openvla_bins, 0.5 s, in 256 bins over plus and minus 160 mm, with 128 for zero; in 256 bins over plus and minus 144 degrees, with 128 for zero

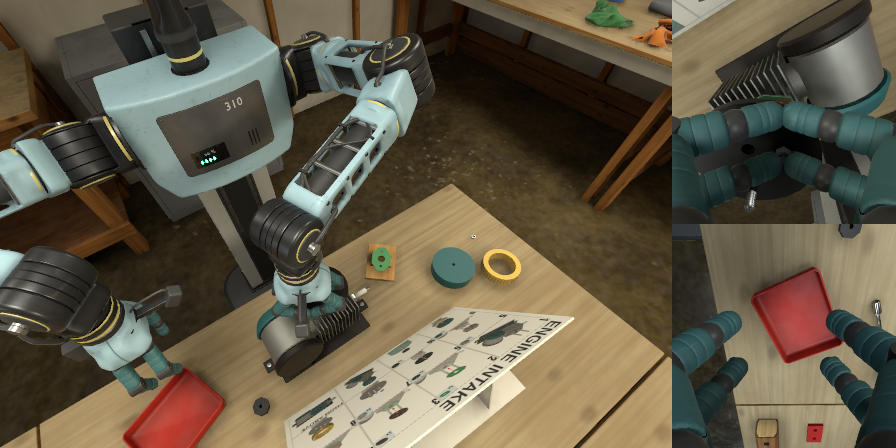R -273 199 511, 7 60 79, 54 64 -54, 54, tips 18 -35 131, 19 35 131, -19 34 131, -19 -35 131. L -43 142 578, 7 59 80, -99 10 1, 0, tips 19 6 109, 19 -7 109, -19 -9 109, -19 8 109. Base. Camera 723, -7 -60 -79

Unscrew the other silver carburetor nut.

128 128 128 128 128 128 123 128 128 128 128 128 128 128 128 128 128 128 128 123 127 129 129 138 141 14 128 134 129 128 123 129 128 123 129 128 133 129 128 128 128
